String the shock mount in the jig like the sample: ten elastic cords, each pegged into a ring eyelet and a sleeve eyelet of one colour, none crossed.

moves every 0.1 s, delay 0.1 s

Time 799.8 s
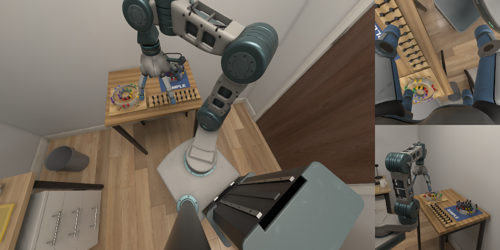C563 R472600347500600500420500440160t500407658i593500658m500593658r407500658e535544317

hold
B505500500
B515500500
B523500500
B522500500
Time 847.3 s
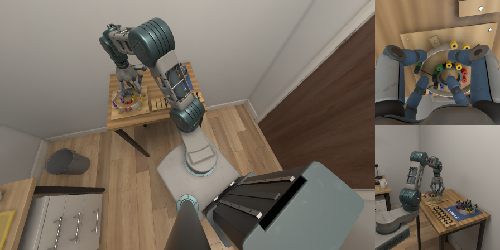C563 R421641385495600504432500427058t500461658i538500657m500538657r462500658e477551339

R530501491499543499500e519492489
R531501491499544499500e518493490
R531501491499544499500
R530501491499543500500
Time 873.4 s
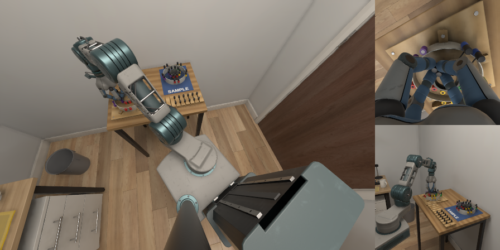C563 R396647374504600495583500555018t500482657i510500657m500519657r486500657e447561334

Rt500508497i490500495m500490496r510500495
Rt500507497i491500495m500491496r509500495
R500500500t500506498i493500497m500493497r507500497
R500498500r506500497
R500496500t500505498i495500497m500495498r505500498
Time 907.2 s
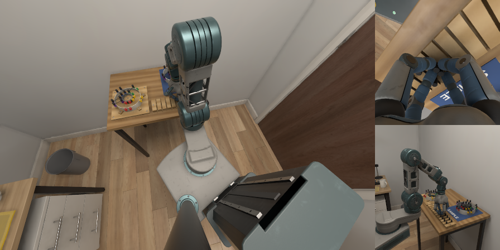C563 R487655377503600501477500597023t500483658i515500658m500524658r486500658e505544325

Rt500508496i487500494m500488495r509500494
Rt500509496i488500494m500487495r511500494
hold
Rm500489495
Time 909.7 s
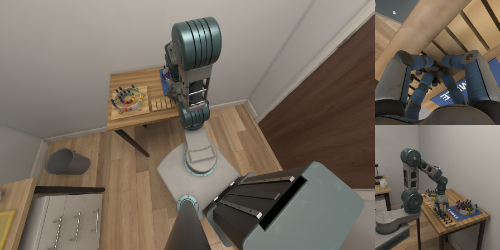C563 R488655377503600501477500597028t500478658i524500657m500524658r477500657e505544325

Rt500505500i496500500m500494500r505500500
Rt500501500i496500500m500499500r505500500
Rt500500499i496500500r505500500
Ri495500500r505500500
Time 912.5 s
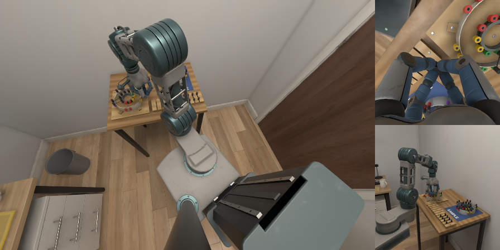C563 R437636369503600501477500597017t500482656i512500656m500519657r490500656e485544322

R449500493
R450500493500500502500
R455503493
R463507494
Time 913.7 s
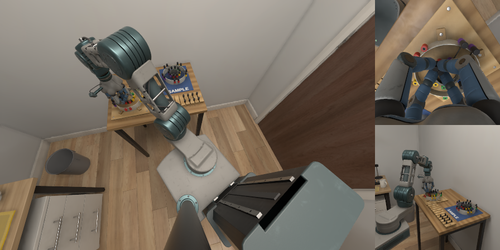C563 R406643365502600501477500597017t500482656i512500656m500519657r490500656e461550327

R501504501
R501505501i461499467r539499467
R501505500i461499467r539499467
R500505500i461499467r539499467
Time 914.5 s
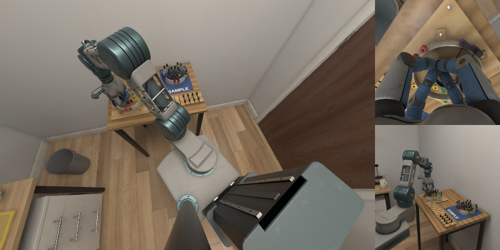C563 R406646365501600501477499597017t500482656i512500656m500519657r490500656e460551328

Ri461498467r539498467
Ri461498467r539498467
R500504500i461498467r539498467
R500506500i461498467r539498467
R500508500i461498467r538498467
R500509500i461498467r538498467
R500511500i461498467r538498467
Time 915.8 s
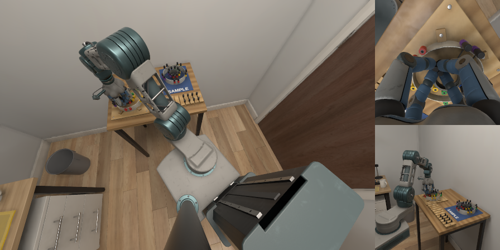C563 R406647365501600501477499597017t500482656i512500656m500518657r490500656e459551328

R500501500t500516492i477500486m500475486r523500485
Rt500511495i484500491m500482491r516500490
Rt500508496i487500493m500486493r513500493
Rt500507497i490500494m500488494r510500494
R500501500t500505498i492500496m500491496r508500496
R500499500i493500497m500492497r507500497
R500496499t500504498i494500497m500493497r506500497
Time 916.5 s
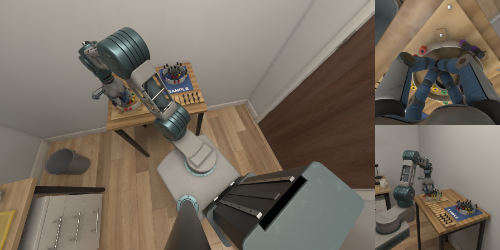C563 R407647365501600501477500597019t500481657i513500657m500520657r489500657e460551328

R500492499i495500497m500493497r505500497
R500490499t500503499m500493497
R500490499i495500498
R500493500m500495498r504500498
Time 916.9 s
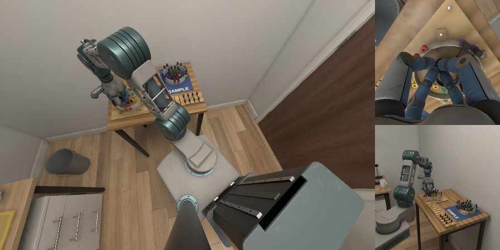C563 R407644365502600501477500597020t500481657i514500657m500520657r489500657e461551327

R500497500i496500498
hold
hold
R501500495t500508497i489500495m500494497r511500495
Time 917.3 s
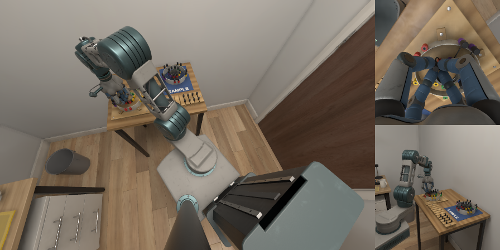C563 R407642365502600501477500597015t500481657i514500657m500515655r489500657e461550327

R502499490t500514493i480500488m500484491r520500488
R503499486t500519490i472500482m500477486r528500481
R503500485t500518489m500481487
R503503486t500518490m500483488
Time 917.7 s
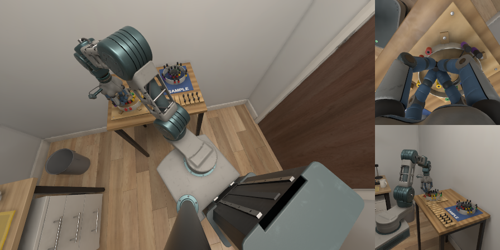C563 R408642360502600501477500597007t500483657i512500656m500509653r489500657e463549323

R503505488499500501500t500515492i476500485m500486491r524500484
R502504493t500512494i481500489m500491495r519500488
hold
Rm500491494r520500487
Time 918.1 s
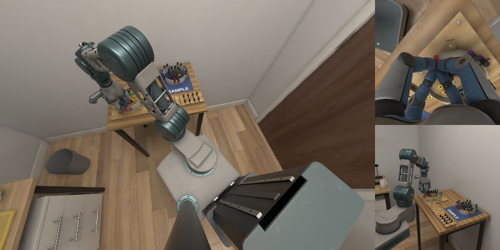C563 R408644356501600500477500597007t500482656i513500656m500509653r489500657e464548322

hold
hold
R500501499
R500503499
R500505499
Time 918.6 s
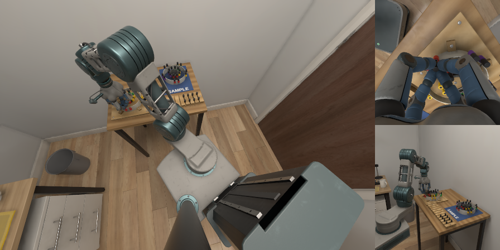C563 R408644356501600500477500597008t500482656i513500656m500509652r489500657e464548322

R500505500
R500505500
R500505500t500513493i479500487m500489493r522500486
Rt500515492i477500485m500487491r524500484
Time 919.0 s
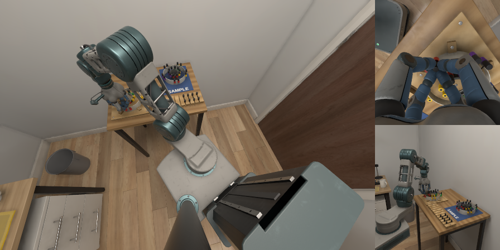C563 R408646356501600500477500597007t500483656i513500656m500509652r489500657e463548323

R500503500t500517491i474500483m500484490r527500482
Rt500517490i473500482m500483489r527500481
hold
R500503500t500520488i469500478m500479485r532500476
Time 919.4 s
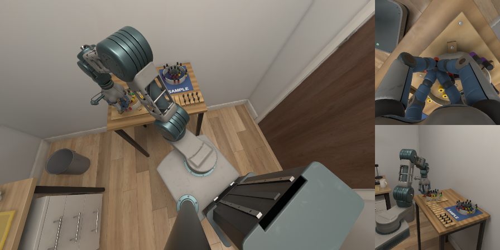C563 R408646356501600500477500597007t500483656i512500656m500508652r489500656e463548323

R500505500t500526483i462500469m500472477r539500467
R500507500t500527482i461500467m500471476r540500465
R500509500m500471476
R500511500
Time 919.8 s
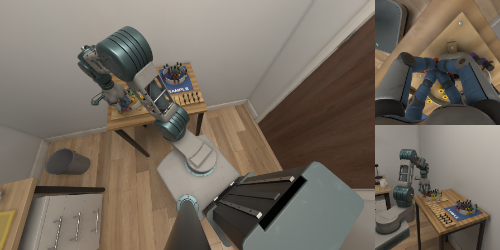C563 R408647356500600500477500597006t500483656i512500656m500508652r490500656e462549323

R500512500
R500511500r539500466
hold
hold
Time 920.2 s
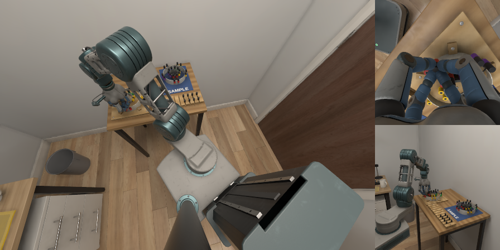C563 R408648356500600500477500597006t500483656i512500656m500508651r490500656e462549324

R500505500i462500468m500472477r539500467
R500500499t500520488i471500478m500480485r529500477
R500500498t500507497i491500494m500497499r508500494
R500500496t500498501i507500501m500511505r492500501
R500499496t500497502i509500502m500513506r490500502
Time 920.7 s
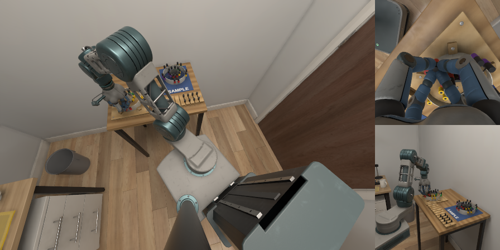C563 R408648356500600500477500597008t500482656i513500656m500509652r488500656e463548323

R500499496t500496502i509500502m500512506r490500502
R500500498t500497501i505500501m500510504r494500501
Rt500499500i501500500r498500500
Rm500507502
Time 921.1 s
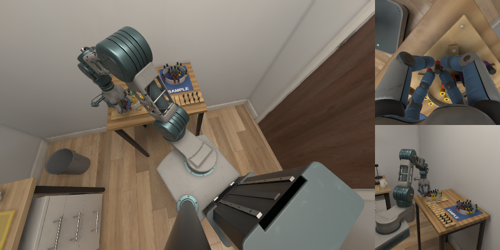C563 R409648354501600500477500597022t500479658i522500658m500520657r479500658e463548322

Rr501500500
R501497501t500494500i505500500m500511501r495500500
R506485503t500483500i517500500m500524500r483500500
R515474505t500484500m500526499e521494498
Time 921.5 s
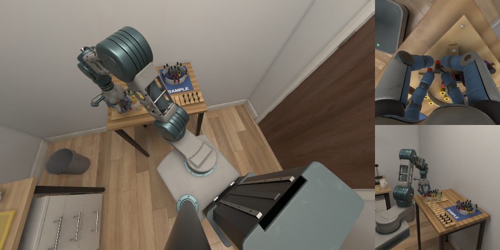C563 R409646355501600500477500597032t500475658i524500657m500527658r476500658e463548322

R532481509m500517499
R547494513500499499500m500502499
R553501515m500494500
R554502515500500499500m500493500
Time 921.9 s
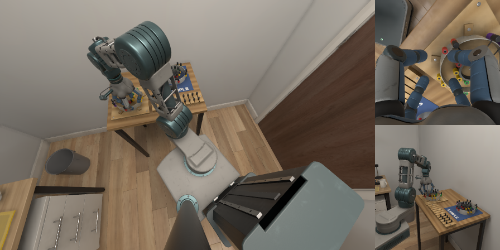C563 R427640360501600500476500597063t500462658i538500658m500544657r462500658e479545321

R555502515m500495500
R554502515
R554502515
R554502515500500498500
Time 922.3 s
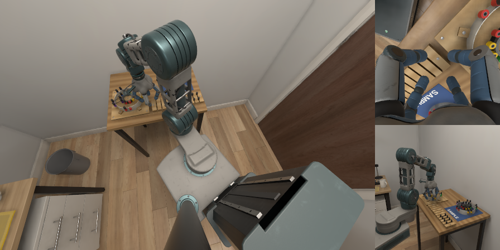C563 R448641366501600501476500597058t500462658i538500658m500539657r462500658e490544319

R554502515
R553502516
R554502516
R553502515
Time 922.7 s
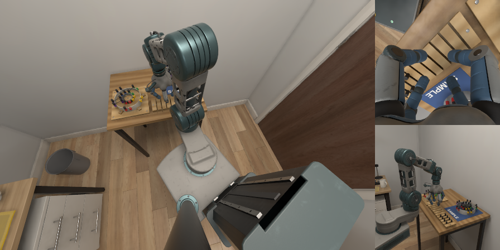C563 R471642373502600501476500597058t500462658i538500658m500539657r462500658e502544317

R549506513
R544511512
R532517509
R519521505
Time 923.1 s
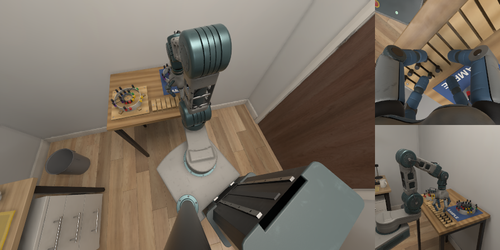C563 R492647378502600500476500597058t500462658i538500658m500539657r462500658e510544320

R507514502
R502505501501500499500
hold
hold
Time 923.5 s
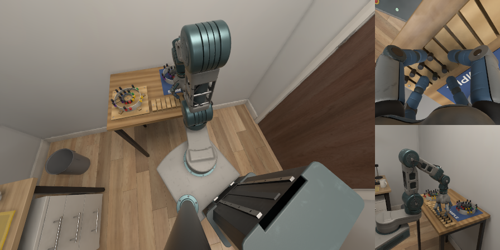C563 R495650379503600501476500597058t500462658i538500658m500539657r462500658e510543322

R499504500
R500509500
R500511500
R500510500
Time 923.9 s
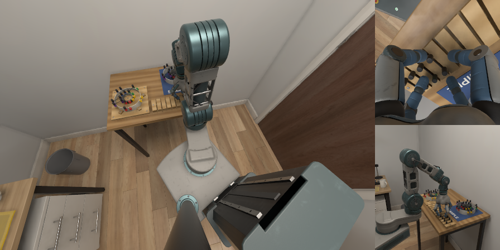C563 R495653379503600501476500597058t500462658i538500658m500539657r462500658e509543324

R500506500
R500502500
hold
Rt500505500i495500500m500495500r506500500
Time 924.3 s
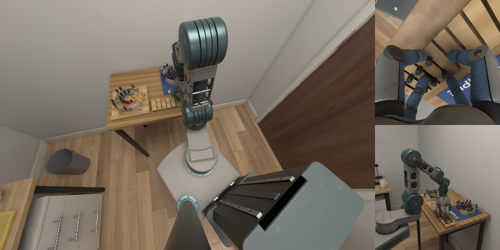C563 R495655379503600501476500597058t500462658i538500658m500539657r462500658e508543325

hold
Rt500505500i495500500m500495500r506500500
Rt500505500i495500500m500495500r506500500
Rt500505500i495500500m500495500r506500500
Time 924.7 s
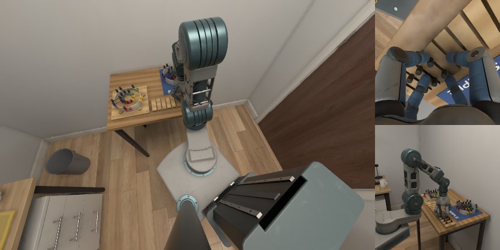C563 R495655379503600501476500597046t500468658i532500657m500533657r469500658e509543325

Rt500505500i495500500m500495500r506500500
Rt500505500i495500500m500495500r506500500
Rt500505500i495500500m500495500r506500500
Rt500505500i495500500m500495500r506500500
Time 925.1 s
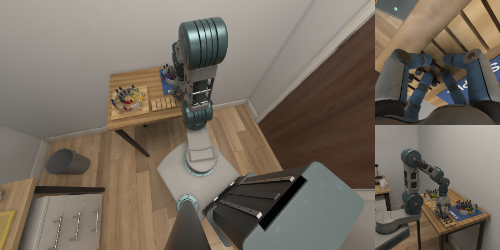C563 R495655379503600501476500597036t500473658i527500658m500528657r475500658e509543325

Rt500505500i495500500m500495500r506500500
Rt500505500i495500500m500495500r506500500
Rt500505500i495500500m500495500r506500500
Rt500506500i495500500m500495500r506500500
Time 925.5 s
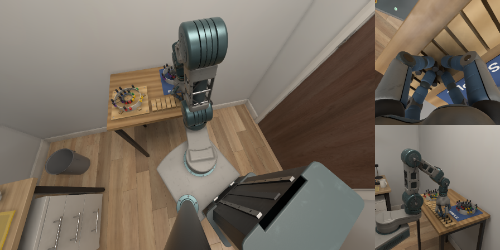C563 R495655379503600501476500597023t500480658i521500658m500522658r483500658e509543325

Rt500503500i495500500m500497500r506500500
Rt500500499i495500500m500500499r501500499
Ri495500500
Ri495500500
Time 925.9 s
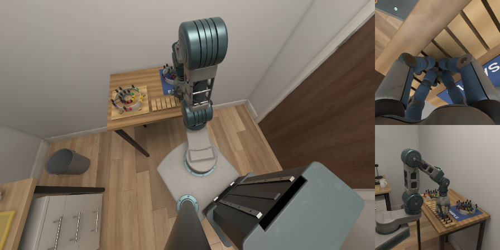C563 R495655379503600501476500597023t500480658i515500658m500522658r485500658e509543325

Ri495500500
Ri495500500
Rt500502499i497500498m500497499r503500499
Rt500506497i492500495m500491496r510500495
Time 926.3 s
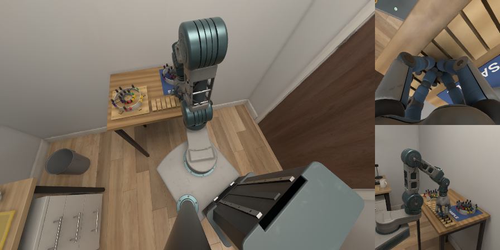C563 R495655379503600501476500597023t500480657i511500658m500522657r484500658e509543325

Rt500508496i489500493m500488494r513500493
Rm500489495r512500494
hold
hold
R500485500t500513494i482500489m500482491r519500489
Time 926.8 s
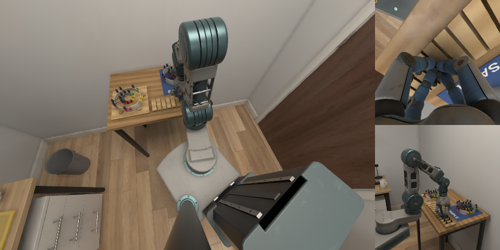C563 R495655379503600501476500597019t500482657i511500657m500520656r486500657e509543325

R498470500500499499500t500519489i472500480m500472483r529500480
R491461498500496499500t500522487i469500477m500469480r532500477
R481460497500493499500t500524486i466500474m500466477r535500474
R466471495500492499500t500525485i465500472m499464475r537500472
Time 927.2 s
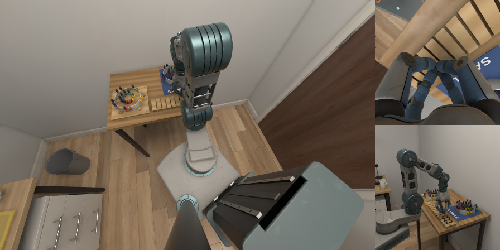C563 R492642379504600502473499596018t500482656i509500656m500519656r487500656e510544316

R453485493500492499500t500525484r537500471
R447495492500492498500m499465475e482498509
R447499492500492498500e479498512
R448500492500492499500
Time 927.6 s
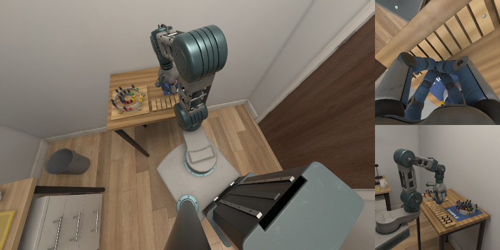C563 R473636376506600503461500592017t500483656i509500656m500519656r487500656e503544318

R447500491500492500500
R446500491501492500500
R447500492501492500500
R447500492501492499500
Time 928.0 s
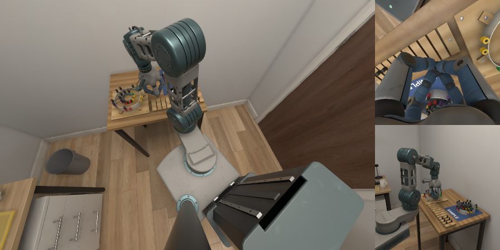C563 R449636372507600504451500587017t500483656i509500656m500519656r487500656e490544322

R448500492501492499500
R448500491501492500500
R450500492501492500500i466499472m499465475r537499471
R454503493501493500500i466499472m499465475r537499471
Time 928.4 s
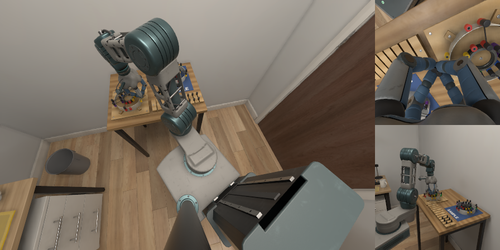C563 R427636368508600506441500580017t500483656i509500656m500519656r487500656e474546325

R462507494501494500500i466499472m499465475r537499471
R476514496500495500500i466499472m499465475r537499471
R489518498i466499472m498465475r537499471
R497513500i466499472m498465475r537499471
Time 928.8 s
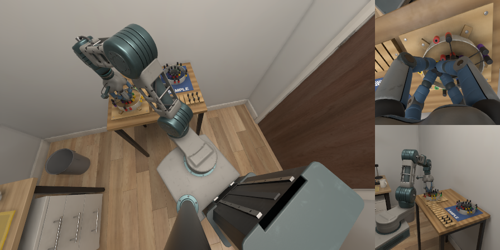C563 R414639366509599507434501575017t500483656i509500656m500519656r487500656e465549326

Ri466499472m498465475r537499471
Ri466499472m498465475r537499471
Ri466499472m498465475r537499471
Ri466499472m498465475r537499470
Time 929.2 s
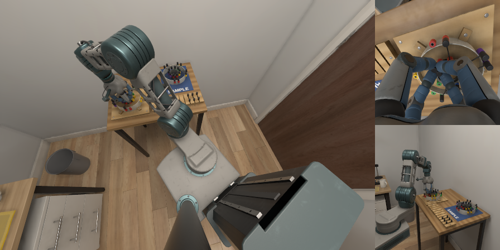C563 R413643366508599507434500575017t500483656i509500656m500519656r487500656e463550327

R501501500i466499472m498465475r537499470
R500503501i466499472m498465475r537499470
R500505501i466499472m498465475r537499471
R500505501i466499473m498465476r537499471
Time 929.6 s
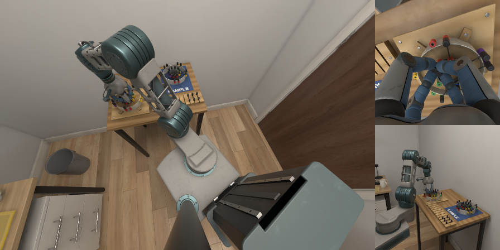C563 R413644366508599507434500575017t500483656i509500656m500519656r487500656e463550327

R501505500i466499473m498465476r537499471
R500505500i466499472m498465475r537499470
R500505500t499525485i466499473m498465475r537499471
Rt499525485i466498473m498465476r537499471
